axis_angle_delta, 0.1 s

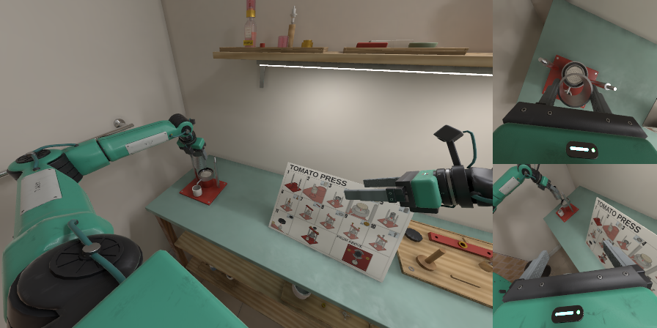R 510 -16 385, 13 81 -58, 91 -33 -25, 110. L 558 625 215, 36 13 -92, 35 -94 0, 59. Base. Camera 127 52 657, 67 45 -58, 56 -83 0

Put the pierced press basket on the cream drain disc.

right position: 0.0 0.0 0.0
left position: 1.4 0.2 -3.9; rotation: 0.48 -0.83 0.26 0.3; gripper: 4.9
base: 0.0 0.0 0.0
